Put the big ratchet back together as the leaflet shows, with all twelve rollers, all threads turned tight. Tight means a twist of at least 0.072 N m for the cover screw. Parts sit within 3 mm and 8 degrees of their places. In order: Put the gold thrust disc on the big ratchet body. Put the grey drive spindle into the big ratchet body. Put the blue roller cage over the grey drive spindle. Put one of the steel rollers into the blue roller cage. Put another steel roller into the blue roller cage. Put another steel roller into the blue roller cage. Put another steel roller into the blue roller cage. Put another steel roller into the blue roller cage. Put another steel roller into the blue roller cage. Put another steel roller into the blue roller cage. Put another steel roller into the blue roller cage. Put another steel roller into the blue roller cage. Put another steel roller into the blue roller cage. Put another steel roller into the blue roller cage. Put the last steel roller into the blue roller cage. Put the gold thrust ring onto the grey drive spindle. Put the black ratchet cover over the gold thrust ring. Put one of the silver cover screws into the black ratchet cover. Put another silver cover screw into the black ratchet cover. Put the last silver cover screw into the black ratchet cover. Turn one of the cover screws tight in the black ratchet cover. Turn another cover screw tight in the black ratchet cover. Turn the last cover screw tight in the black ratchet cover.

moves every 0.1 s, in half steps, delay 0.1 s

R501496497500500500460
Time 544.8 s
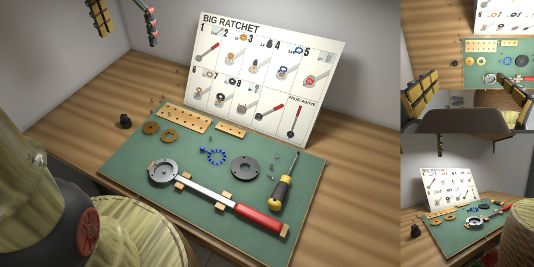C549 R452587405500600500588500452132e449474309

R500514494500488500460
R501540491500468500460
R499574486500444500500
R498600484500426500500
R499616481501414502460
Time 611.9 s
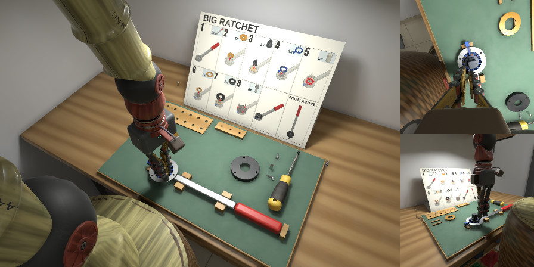C549 R469646348500600500570500572006e455482305

R502506499
R501506502
R499506503
R498506501
R499506498
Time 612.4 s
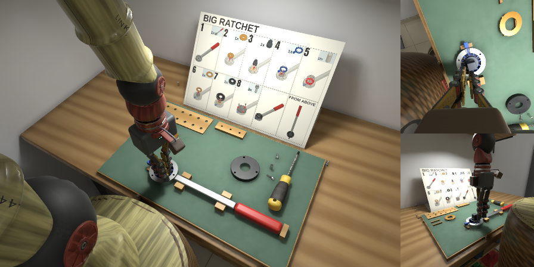C549 R468648348500600500570500572006e456483308

R501506497
R501506497
hold
hold
hold
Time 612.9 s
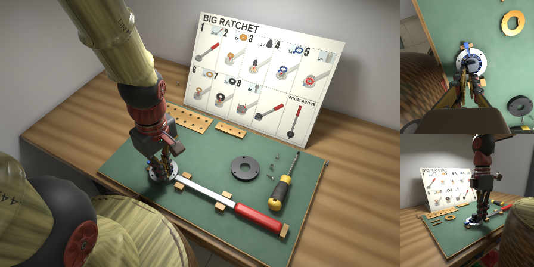C549 R468650348500600500570500572006e457484310

R501498497500500500511
hold
R501498497
hold
hold
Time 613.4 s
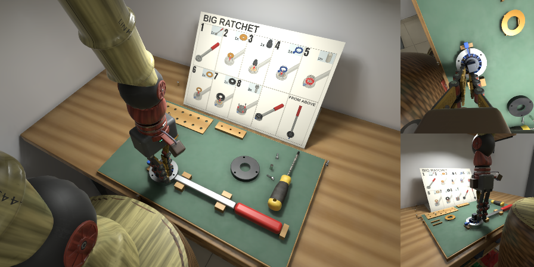C549 R469650348500600499570500572009e457485310

hold
R501494497
R501474497
R501448497
R501416502
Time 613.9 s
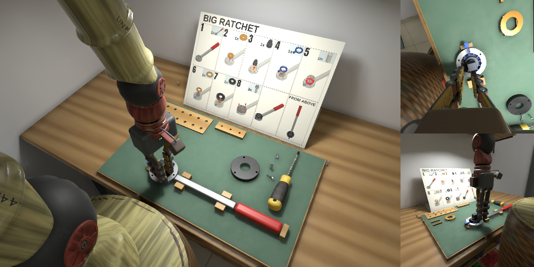C549 R469647348500600500570500572017e456484308

R501402513
R502428555500502500500
R502472596
R503508626498504501500
R503520632
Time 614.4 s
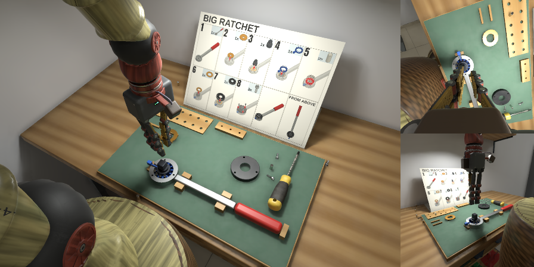C549 R468632361500600500571500571017e453478300

R502522629500504500500
R502520624503504501500
R501518622503504501500
R502518624504504500500
R501520627
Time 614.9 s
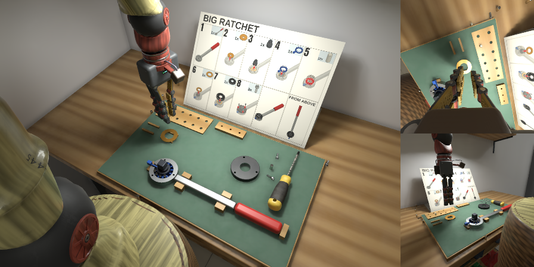C549 R469638394500600498573501568017e457487327

R502522629502504499500
R503522628502504499500
R503520626503504501500
R503520626504504500500
R503520626
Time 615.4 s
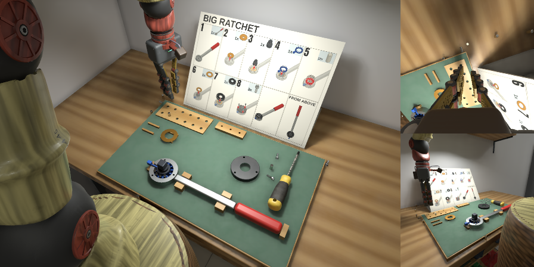C549 R469643426500600498575501566017e458500349

R502520624504504499500
R501520616
R501524588
R502528553504502500500
R502518521
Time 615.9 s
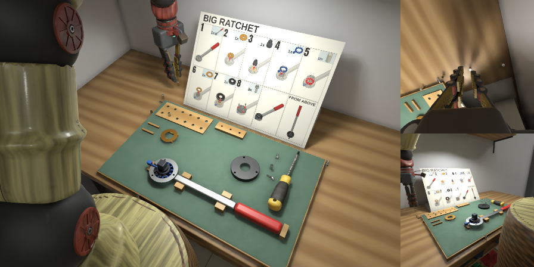C549 R469650454500600498577501564017e458518368

R501504504
hold
hold
hold
hold
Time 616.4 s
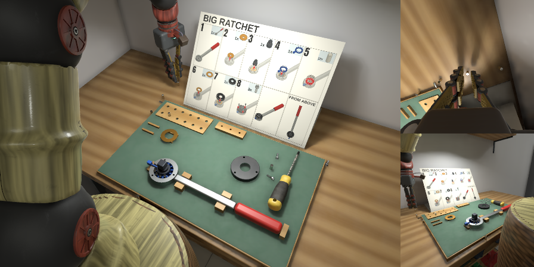C549 R469652455500600500577500563017e459521370

hold
R501500497
R501506497
R501510497
R499512498
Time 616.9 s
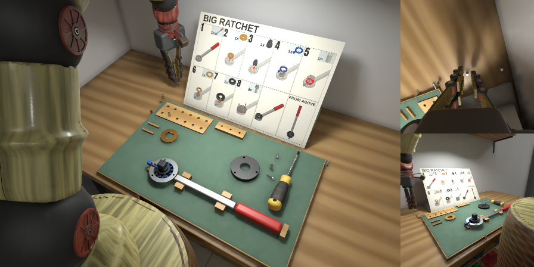C549 R469653455500600500577500563017e459521370

R499512498
R501512497
R501506497
hold
hold
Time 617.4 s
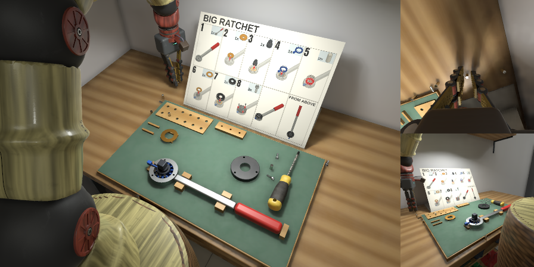C549 R469656456500600500577500563017e459524372

R500496496500500500483
hold
hold
hold
hold
hold
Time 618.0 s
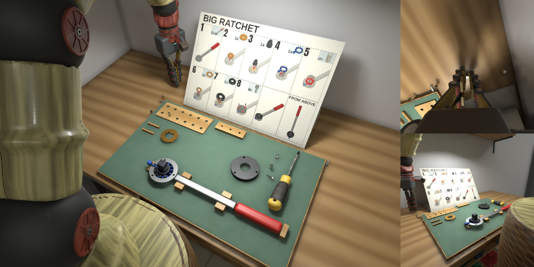C549 R469656456500600500577500563007e459524372

hold
hold
hold
hold
hold
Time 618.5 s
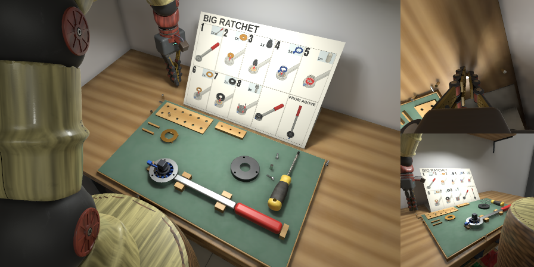C549 R469656456500600500577500563006e459524372

hold
R491476482
R479456463
R461438434
R449434409
R441436394
R441438390
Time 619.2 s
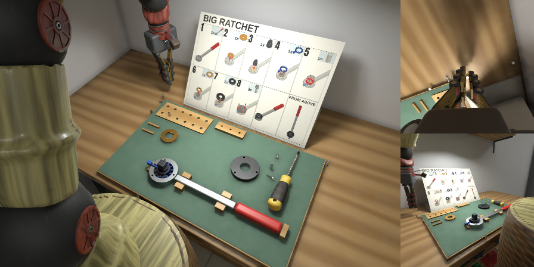C549 R462647444500600501577499563006e455511362

R454448383
R468458375
R490474366
R506486362
R516494360
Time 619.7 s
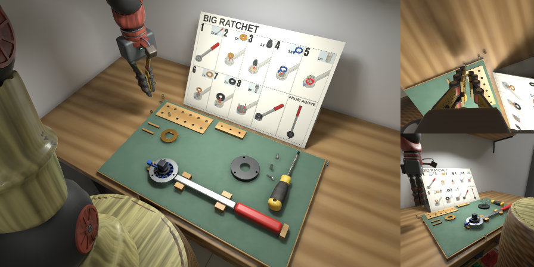C549 R452636415500600501577499563006e450492339

R518498362
R518498362
R518498362
R518496362
R519500368
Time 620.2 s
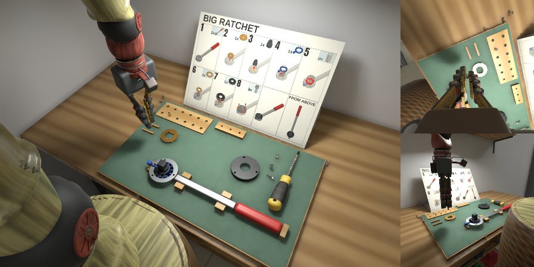C549 R456636381500600501577499563006e451483317

R514514395
R511532425
R506546461
R503548486
R501530497
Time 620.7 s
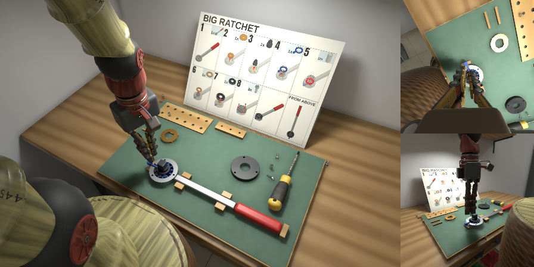C549 R459641358500600500577500563006e452482307

hold
hold
hold
hold
hold
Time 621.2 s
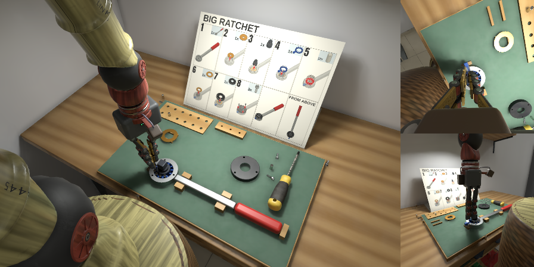C549 R459645357500600500577500563006e452483310

hold
hold
R499500496
R497502497
R499506498
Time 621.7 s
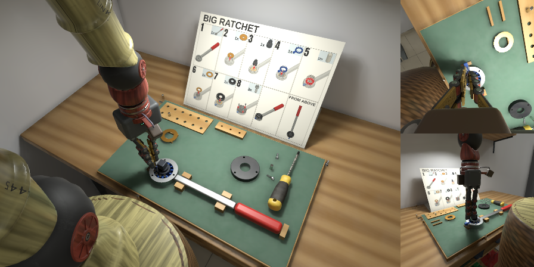C549 R459646358500600500577500563006e452483311

R502506499
R503506497
R505504496
R505504496
R503504497
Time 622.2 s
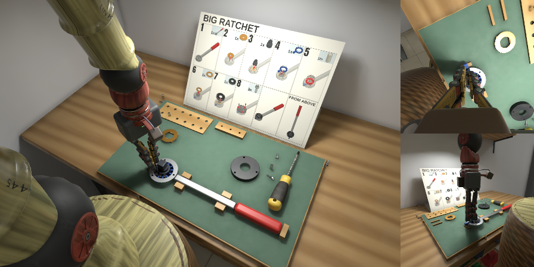C549 R459648358500600500577500563006e452485313

R499506498
R499506498
R499504498
hold
hold
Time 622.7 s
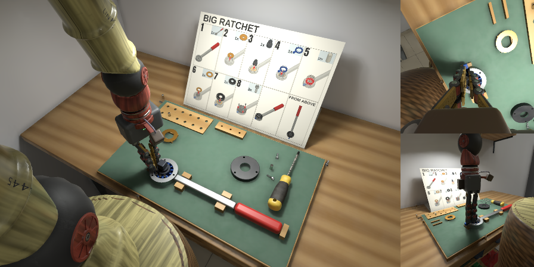C549 R459650358500600500577500563006e453486315

hold
R499498498501500502511
hold
hold
R501496497500500500500
R501496497
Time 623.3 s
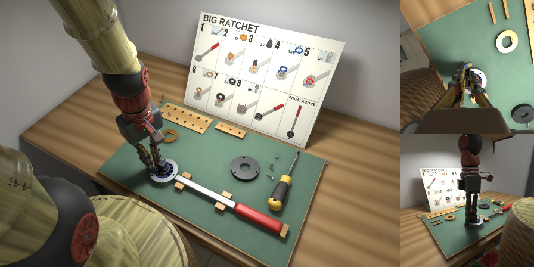C549 R459650358500600500577500563013e453486315

hold
R501490502500502500500
R500474511500504500500
R497468540504520500500
R493478580509546501500
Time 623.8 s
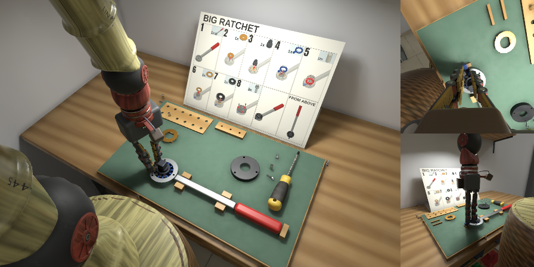C549 R459648359500600500578500563017e453485314

R491492613512566502500
R491500628512574502500
R490500631513574501500
R489496629514574499500
R488494627516574496500
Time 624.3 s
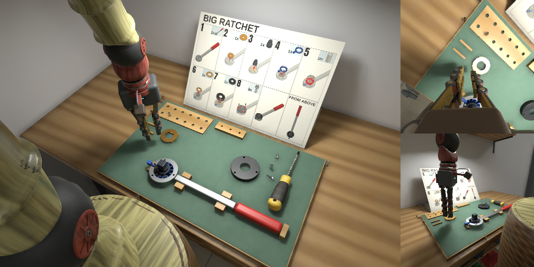C549 R457646386501600508599497515017e451488325

R491496628515574494500
R493498630514574492500
R498498630512576491500
R508496628510564492500
R526496625508544493500
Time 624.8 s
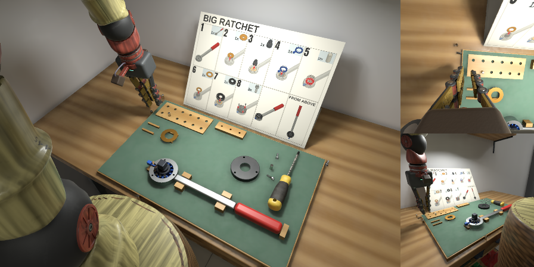C549 R454646419514598513588494452017e446498341

R545496620505522496500
R560496614
R568496611
R571496609
R575500603
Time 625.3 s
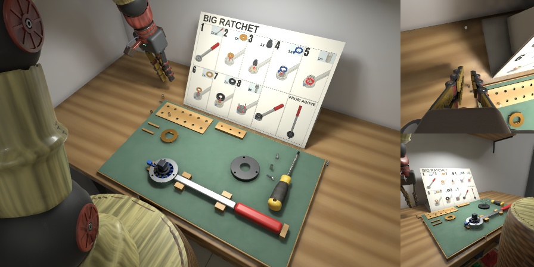C549 R465646449519597511576493435017e450511359

R583508590
R576520562
R559532528
R534528504
R515514494
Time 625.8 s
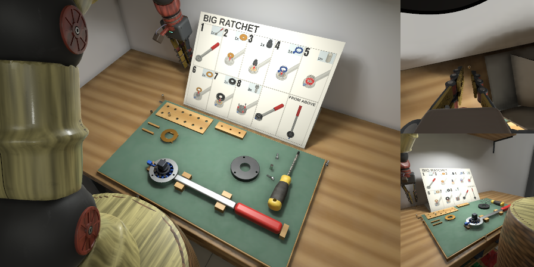C549 R482650469519597512576493435017e459526372

hold
R500498496502500499500
hold
hold
hold
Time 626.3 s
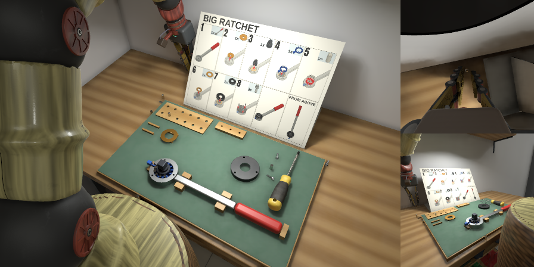C549 R484652469520597513576493435017e459527372

R504500499497490503500
R506506500495482504500
R506510500495484504500
R504512499
R501512497
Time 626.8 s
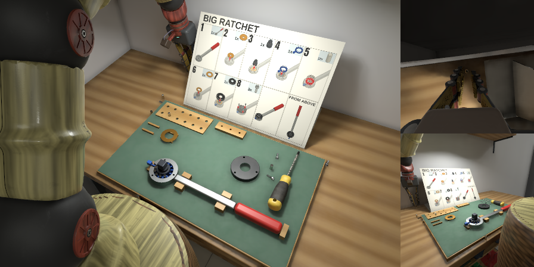C549 R485654469517598512581493442017e461528373

R500512496
R501506497
hold
hold
R500496496500500500483
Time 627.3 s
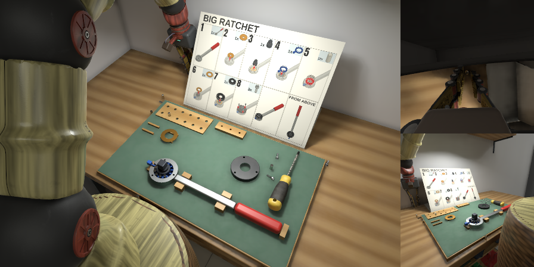C549 R485657469516598512581493442017e461530374

hold
hold
hold
hold
hold
hold
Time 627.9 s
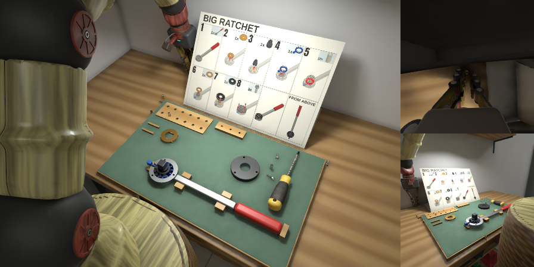C549 R485657469516598511581493442007e461530374

hold
hold
hold
R490470497
R478446494
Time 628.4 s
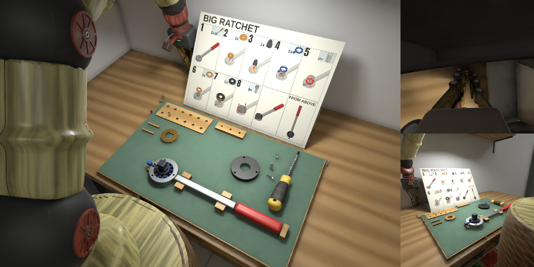C549 R485657469516598511581493442006e461530374

R454426477
R435432450
R424452423
R427476398
R431494385
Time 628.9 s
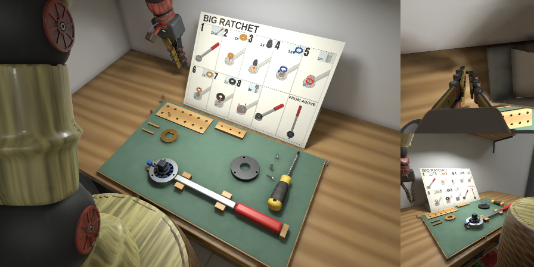C549 R473643461517598513582493442006e454516365

R435496384
R440498382
R447498377498504501500
R464498372499526503500
R484496367501550502500
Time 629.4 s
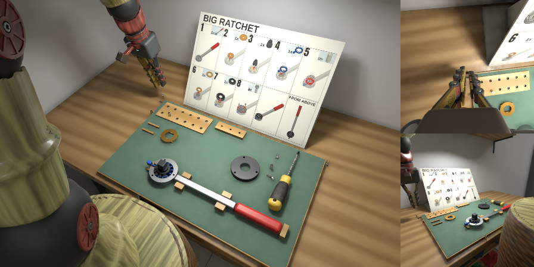C549 R457643432517598512581493442006e447502348

R500498364501564504500
R509498365501566504500
R513498366501566502500
R513496366501568502500
R513496364501568502500
